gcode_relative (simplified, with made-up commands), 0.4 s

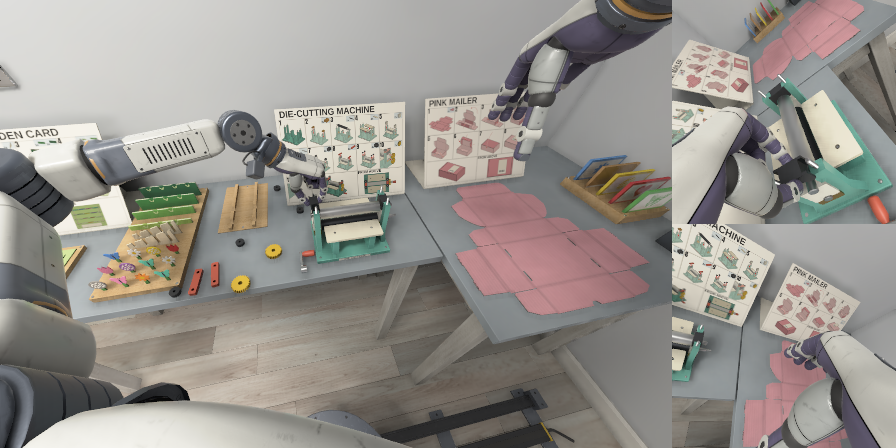R 480 -137 405, 0 0 -100, 100 0 0, 96, tips 15 -12 123, 21 106 124, 4 106 125, -13 107 122, -28 104 102. L 548 173 165, 6 -10 -99, -45 89 -12, 8, tips 16 -29 124, 17 -60 125, 7 -45 63, -10 -43 56, -22 -42 51. Base. Camera 128 19 543, 67 16 -72, 23 -97 0

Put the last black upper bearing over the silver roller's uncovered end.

T2 G91 G1 X0.7 Y-0.3 Z-8.9 A7.1 B2.9 C0.2 S0.0
